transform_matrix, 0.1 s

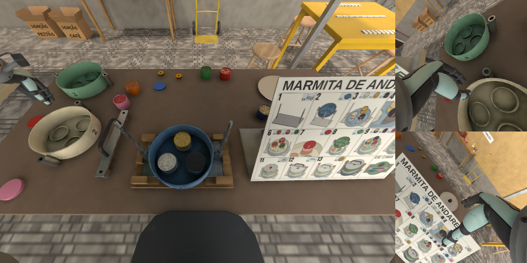R 400 -409 338, -1 0 -100, 99 17 -1, 81, tips 13 -10 103, 18 89 104, 3 90 105. L 537 506 103, -24 -17 -96, -79 -54 29, 20, tips 12 -23 105, 17 -56 105, 3 -56 106. Base. Head 0 43. Camera 220 1 435, 51 0 -86, 0 -100 0
right matrix: -0.166 0.986 -0.006 0.400 0.986 0.166 -0.001 -0.409 0.001 -0.006 -1.000 0.338; gripper: 0.081; thumb: 0.013 -0.010 0.103; index: 0.018 0.089 0.104; middle: 0.003 0.090 0.105
left matrix: 0.562 -0.792 -0.238 0.537 -0.827 -0.538 -0.165 0.506 0.003 0.290 -0.957 0.103; gripper: 0.020; thumb: 0.012 -0.023 0.105; index: 0.017 -0.056 0.105; middle: 0.003 -0.056 0.106
base: 0.000 0.000 0.000
head: 0.000 0.750

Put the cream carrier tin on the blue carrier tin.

right matrix: -0.166 0.986 -0.007 0.400 0.986 0.166 0.001 -0.410 0.002 -0.007 -1.000 0.338
left matrix: 0.597 -0.767 -0.233 0.537 -0.802 -0.571 -0.176 0.520 0.002 0.292 -0.956 0.084; gripper: 0.021; thumb: 0.012 -0.022 0.104
